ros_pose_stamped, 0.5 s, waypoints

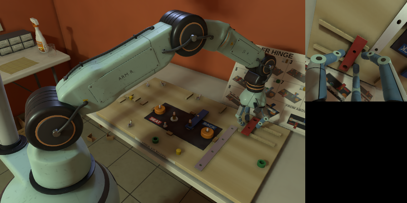R 575 -289 57, 0 -5 -100, 4 100 -5, 41, tips 0 -39 146, 20 12 147, -20 12 147. Base. Camera -188 -453 650, 62 54 -57, 64 -77 -4
pose: {position: {x: 0.5751, y: -0.2890, z: 0.0574}, orientation: {x: -0.019, y: -1.000, z: 0.025, w: 0.002}}
gripper: {position: 0.0410}
thumb: {thumb_x: 0.0000, thumb_y: -0.0392, thumb_z: 0.1464}
index: {index_x: 0.0198, index_y: 0.0116, index_z: 0.1469}
middle: {middle_x: -0.0202, middle_y: 0.0117, middle_z: 0.1470}
base: {forward: 0.0000, left: 0.0000, turn_left: 0.000}

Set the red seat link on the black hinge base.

pose: {position: {x: 0.5755, y: -0.2892, z: 0.0415}, orientation: {x: -0.019, y: -1.000, z: 0.025, w: 0.001}}
gripper: {position: 0.0405}
thumb: {thumb_x: 0.0000, thumb_y: -0.0394, thumb_z: 0.1460}
index: {index_x: 0.0198, index_y: 0.0115, index_z: 0.1469}
middle: {middle_x: -0.0200, middle_y: 0.0116, middle_z: 0.1470}
base: {forward: -0.0002, left: 0.0001, turn_left: 0.000}
